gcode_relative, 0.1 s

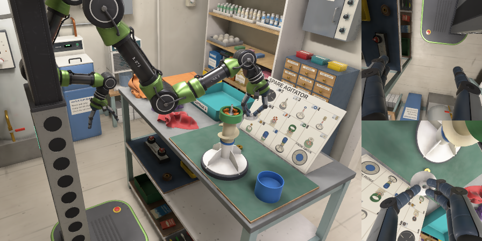R 622 -387 1079, 0 3 -100, -75 67 2, 10, tips 0 -11 145, 12 18 146, -12 14 147. L 152 220 844, 10 0 -99, -99 0 -10, 126, tips 0 75 145, 12 -74 147, -12 -74 147. Base. Camera -190 -1143 1645, 45 74 -50, 86 -50 3

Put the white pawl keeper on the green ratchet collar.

T1 G91 G1 X-10.8 Y-4.1 Z18.4 A0.0 B0.0 C0.0 S0.0
